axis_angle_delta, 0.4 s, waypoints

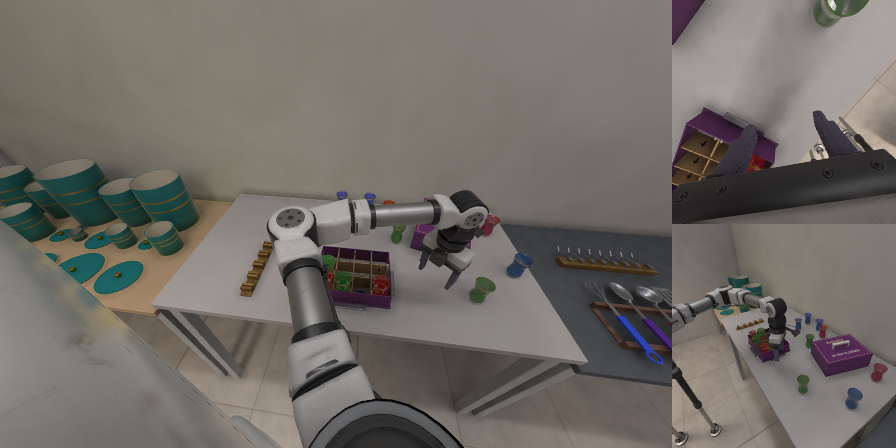R 707 -15 122, -1 0 -100, -40 -92 1, 72. Base. Camera 244 41 633, 66 37 -65, 49 -87 0

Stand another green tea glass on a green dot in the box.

position: 7.4 -14.0 -0.2; rotation: -0.25 -0.97 -0.06 0.7
base: 0.0 0.0 0.0
